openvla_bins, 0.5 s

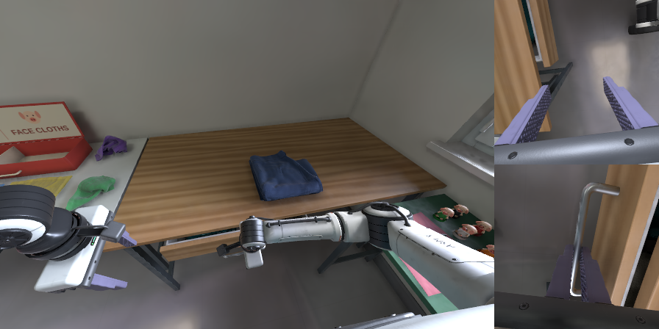R 3 327 622, -5 59 80, -20 -79 58, 12. L -296 237 398, -2 67 74, 20 73 -65, 80. Base. Head -12 42. Camera 1369, 0 -74 -67

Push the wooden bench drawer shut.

124 118 139 135 128 129 1 128 128 128 128 128 128 158 128 128 128 128 128
